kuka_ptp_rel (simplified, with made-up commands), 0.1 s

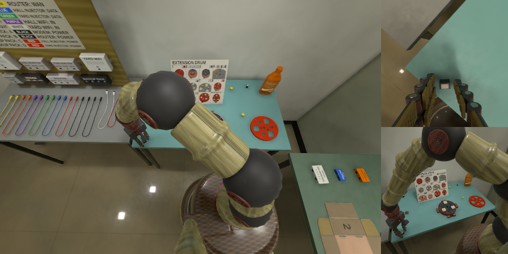R joints -49 20 36 88 0 36 8, 397 428 28, 0 0 -100, 65 -76 0, 32. Torso joints 77. Base. Camera 39 192 859, 45 -4 -89, -8 -100 0

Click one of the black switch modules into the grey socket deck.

GRIP(7.5)
